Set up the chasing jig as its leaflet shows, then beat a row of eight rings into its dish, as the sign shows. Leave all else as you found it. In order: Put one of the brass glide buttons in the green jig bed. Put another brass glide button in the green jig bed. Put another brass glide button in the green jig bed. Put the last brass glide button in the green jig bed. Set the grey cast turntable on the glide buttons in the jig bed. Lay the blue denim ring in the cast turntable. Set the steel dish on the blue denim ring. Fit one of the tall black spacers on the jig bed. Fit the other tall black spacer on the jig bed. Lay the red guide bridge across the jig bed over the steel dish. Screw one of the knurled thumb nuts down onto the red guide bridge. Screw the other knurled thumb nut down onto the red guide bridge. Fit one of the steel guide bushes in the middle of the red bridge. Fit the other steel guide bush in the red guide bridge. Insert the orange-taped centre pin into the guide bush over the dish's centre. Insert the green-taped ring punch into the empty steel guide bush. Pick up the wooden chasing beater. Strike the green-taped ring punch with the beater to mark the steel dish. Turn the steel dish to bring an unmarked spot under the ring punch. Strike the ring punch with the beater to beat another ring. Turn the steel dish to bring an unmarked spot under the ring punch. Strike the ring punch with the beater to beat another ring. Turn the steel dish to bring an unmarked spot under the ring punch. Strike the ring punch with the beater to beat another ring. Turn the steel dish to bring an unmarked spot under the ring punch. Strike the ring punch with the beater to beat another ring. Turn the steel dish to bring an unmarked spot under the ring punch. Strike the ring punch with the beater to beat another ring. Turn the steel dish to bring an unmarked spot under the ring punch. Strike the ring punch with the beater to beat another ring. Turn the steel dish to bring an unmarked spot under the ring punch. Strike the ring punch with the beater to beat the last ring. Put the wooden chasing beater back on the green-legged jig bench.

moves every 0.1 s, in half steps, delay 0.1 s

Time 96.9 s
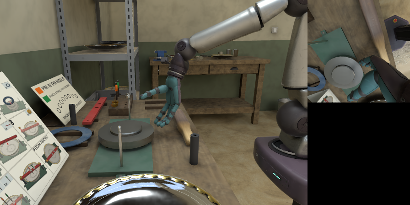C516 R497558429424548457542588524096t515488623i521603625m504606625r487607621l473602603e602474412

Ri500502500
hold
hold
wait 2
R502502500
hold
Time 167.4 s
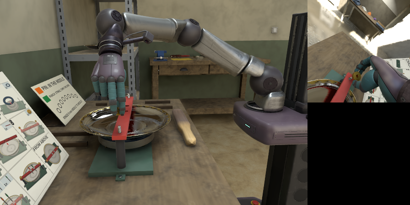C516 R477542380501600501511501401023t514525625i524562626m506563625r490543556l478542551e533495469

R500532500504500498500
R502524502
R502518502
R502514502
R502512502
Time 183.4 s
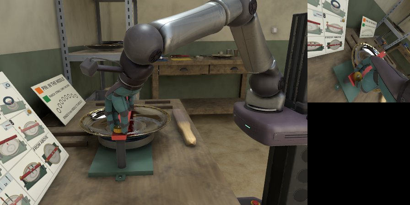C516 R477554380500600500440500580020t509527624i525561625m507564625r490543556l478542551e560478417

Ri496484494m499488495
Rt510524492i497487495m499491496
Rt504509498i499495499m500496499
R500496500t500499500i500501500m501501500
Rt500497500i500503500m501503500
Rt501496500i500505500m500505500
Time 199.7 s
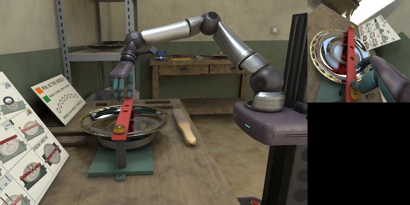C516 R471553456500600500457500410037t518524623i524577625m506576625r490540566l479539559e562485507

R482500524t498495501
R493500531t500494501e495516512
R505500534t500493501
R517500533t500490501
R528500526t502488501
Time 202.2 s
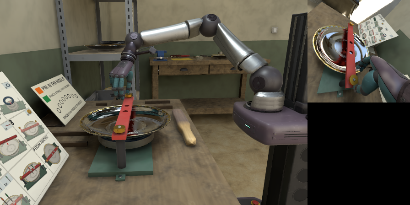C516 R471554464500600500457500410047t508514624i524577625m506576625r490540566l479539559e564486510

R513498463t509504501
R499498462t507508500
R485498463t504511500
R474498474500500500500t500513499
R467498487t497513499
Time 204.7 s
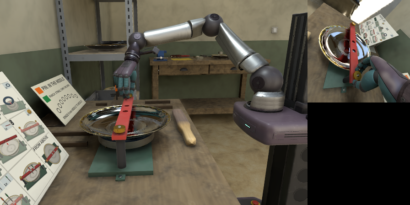C516 R474554467500600500457500410026t515526625i524566626m506566626r490540566l479539559e567486512

Rt501507498i499497499m500498499
Rt502519495i499494498m500493497r500500498l500501498
Rt503527491i498490496m499489495r500500497l501500497
Rt502521494i498491497m499491496l501500497
Rr500500497l501500498
Rt501520494i499490497m500491497r500500497l500500498
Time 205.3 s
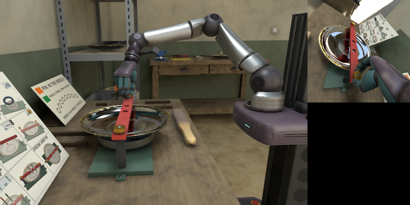C516 R474554468500600500457500410022t516528624i524565625m506565624r490540563l479539556e567486512

R502498498500524500500i499490497l500500498
R502498498500566500500t501521493r500500497l500500498
R502498498502604500500t501523493i498489497m500490497l500501498
R502500498502624500500t502523492m500490496r499501497l500501498
R502500498502622502500t503524492l500501498
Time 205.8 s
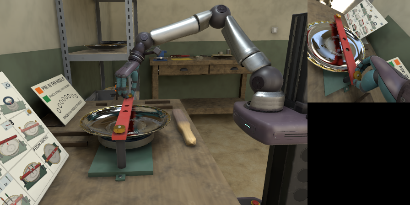C516 R474554467501600500425501434022t514528624i524564625m506565625r491540559l479540553e573478507

R502500500500608502500t505526491i498489496m500489495
R502500502500594502500t506528490i498489496m500488495r500501499l500501499
R500498502500588502500
R502498500502586502500r500501499
R502498500502584500500m499488495r500501499
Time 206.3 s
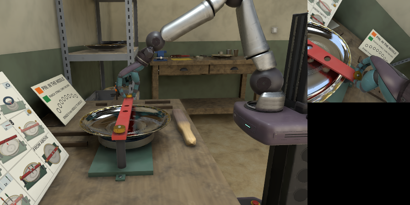C516 R474554467501600499400501504021t513528624i524564625m507565625r490542557l478541551e578460476

R502498500502588500500e484498409
R500498500502598500500
R500498502502608500500
R500498502502620500500
R500498502504626500500t507527490i497487496r500501500
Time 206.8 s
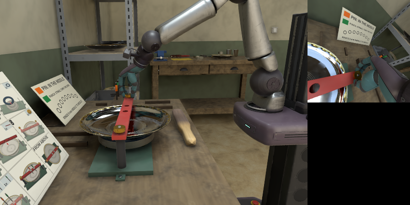C516 R474554467500600498427501568021t513529624i524564625m506565625r490542556l478541551e575459456

R500498502504632500500
R502498502504632498500
R502498502502634498500e399572466
R504498502502626498500
R506498499502590498500t512527490i498489496m499486494
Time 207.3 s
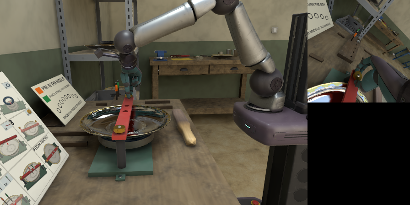C516 R473554467499600500514501599021t509529624i524563625m506566625r490543556l478541551e558469444

R504498502500492500500
hold
Rt516527490
hold
hold
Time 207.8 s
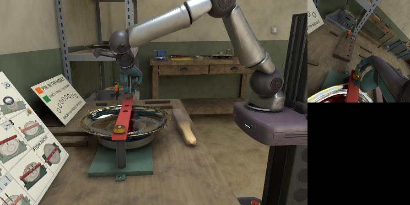C516 R474554467499600500520501598021t513529624i524564625m505565625r490543556l478541551e555472444

Rt509524492i498489497m500489496
R500496502t504510498i499496499m500495499
Rt500499500i500501500m500501500
Rt500497500i500503500m500502500
R500492502t500496500i500505500m500504500
R502486502t502490500i500511500m500510500r500498503l500499501
R502478502i499508500m501508500r500497504l501498505
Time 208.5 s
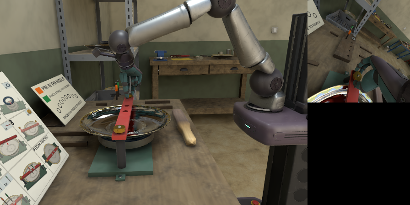C516 R473554467499600500520500598027t513525624i525567625m505568625r490543556l478541551e555472444

R504470504t502495500r500498507
R513468515500492500500l500499503
R523470532500484500500i500501500r500500504l500500502
R531480564500468500500l500500502
R534492591500452500500r500500502
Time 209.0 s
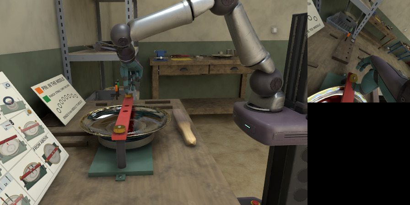C516 R475548469499600500516500599043t515517624i524575625m506576625r490540564l478539556e558469445

R530504614500434500500l500500502
R522514623500420500500
R513520625500414500500
R503526626500412500500
R492530625500414500500l501500501
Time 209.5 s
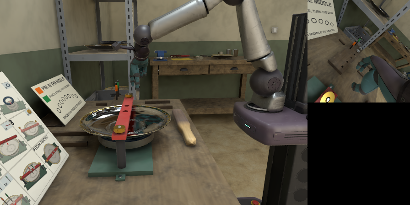C516 R480549492500600499469501595043t515518624i524576625m506576625r490540566l478539559e571461455

R486532624500416502500
R480532616500420502500
R475532610500422504500e504530640
R469534605500422502500e506548666
R461536606500420502500e510574690
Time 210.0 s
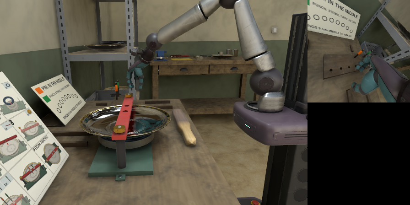C516 R477556517502600499419502559043t515518624i524576625m506576625r490540566l479539560e573462475

R452538600500420504500
R448540593498428504500
R452538574498442504500
R460534550498458504500
R474524524498474502500
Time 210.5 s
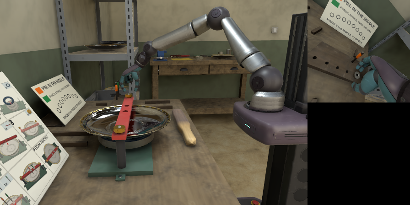C516 R467565537501600500400501508043t515518624i524576625m506576625r490540566l479539560e572482511

R489512509
hold
hold
hold
R500512500t500505500i500496500m500495500
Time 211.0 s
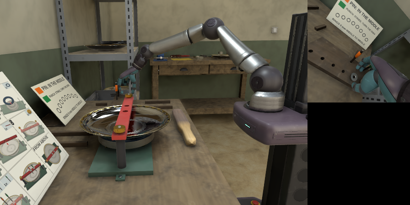C516 R463568541501600500400501496043t515518624i524576625m506576625r490540566l479539560e570490517

R500526500
R502530500t500505500i500496500m500495500
R502522498t500504500i500496500m500495500
R502510498t500504500m500495500
Rt500504500i500496500m500495500
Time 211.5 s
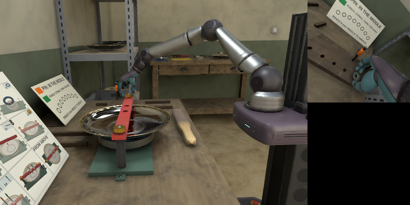C516 R463573541501600500400501497031t515524624i524570625m506569625r490540566l479539560e569492518

Rt500504500i500496500m500495500
Rt500499500m500495500
Ri500496500m500495500
Rm500500499
Ri500496501m500502500
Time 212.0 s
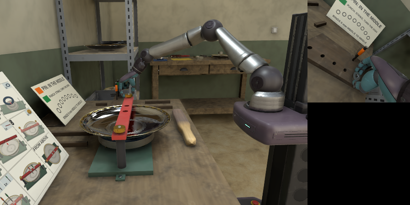C516 R463573541501600500400501497024t515524624i524564625m506562626r490540566l479539560e569492519

R502496500i500496500m500502500
R502482500t500502500i499500500
R502466500t500506499i499499499m500497499l500500499
R502440498t500507499r500500497l500500497
R503420494i500498499m500497499
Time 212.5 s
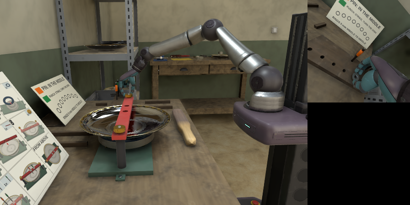C516 R463570541501600499400501497020t515527624i523562625m506562625r490540566l479539559e569491518

R504406472t500504499i500497499m500498499r500500497l500500497
R507402445502498500500t500502501i501497501m500497501r500500503l500500502
R507430445t500502501
R505462467500498500500t500502501i500497501m500497501
R503490490t500504500i500494500m500495500l500500501
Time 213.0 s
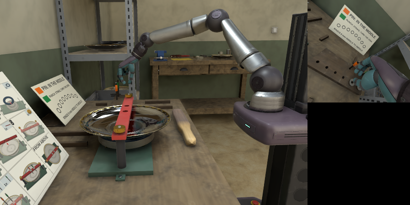C516 R464553534501600501400501496012t515532624i524559626m506558625r490540566l479539559e573482511

Rt500505500i500493500m500495500
Rt500505500i500494499m500495500
Rt500501500i500499500m500501500
R501502512t500486500i501517501m500516500
R500508528t500480500i500521501m500522500
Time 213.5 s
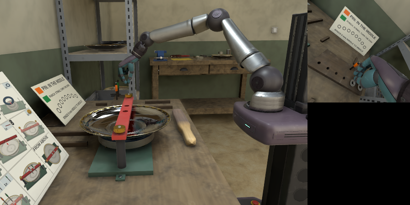C516 R464553533501600500400501496002t515537624i524553626m506554625r490540566l479539560e573481511

R499534538
R499568538i499510499m500509500
R500582526
R501576514500502502500i500503499
R502550504
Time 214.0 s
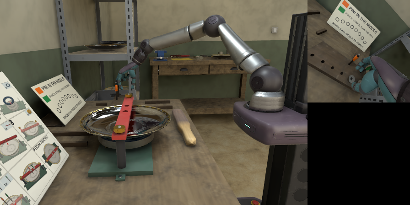C516 R463564540501600499400501496043t515518624i524575626m506576626r490540566l479539560e571487515

hold
hold
R502500498
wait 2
R502512500t500506500i500495500m500495500
R504524500
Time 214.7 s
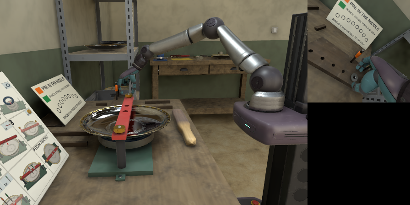C516 R463569541500600500400500496043t515517624i524576625m506576626r490540566l479539560e570489517

R504530500t500505500i500495500m500494500
R502522500t500504500i500495500m500494500
R502512500t500504500i500495500m500494500
Rt500504500i500495500m500494500
Rt500504500i500495500m500494500
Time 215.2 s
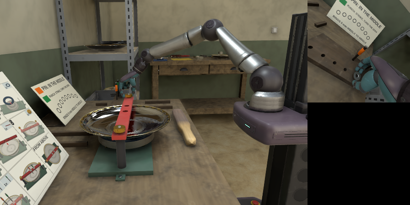C516 R464573541500600499400500496027t515525624i524567625m506567626r490540566l479539560e569491518

Rt500505500i500495500m500494500
Rt500501500i500499500m500499500
Rt500506498i499498499m500497498r500500499
Rt501512496i499495498m500495497r500500497l500500497
Rt501516496i499493498m500492497l501500497
R502494498t501514496r500500497
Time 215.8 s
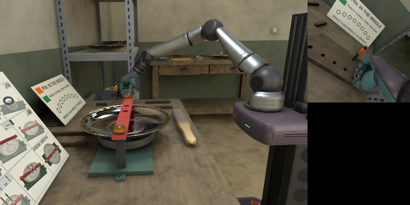C516 R464574541500600500400500496021t515527624i524564625m506563625r490540565l479539559e569491518

R502490498r500500497l501501498
R502482498m499492497l500500498
R502474498r500500497l500500498
R502468498r500500497l500500498
R502462498
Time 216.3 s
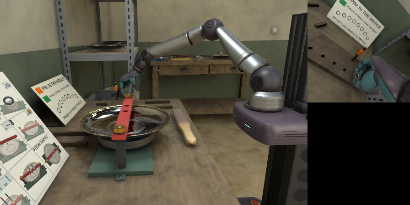C516 R464572541500600500400500496020t516528624i524564625m506563626r491540561l479539555e570490518

R502452498r499501497l500501498
R502438496
R504422476502498500500
R506414449i499493498r500501499l500501499
R510414409500496500500
